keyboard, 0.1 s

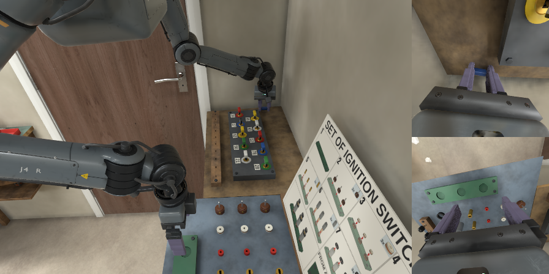R -114 544 369, 0 100 0, 2 0 100, 94. L 218 662 1096, 5 97 24, -98 0 20, 28. Base. Camera 652, -6 59 80, 99 10 0

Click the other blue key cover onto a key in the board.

L> r8 x28
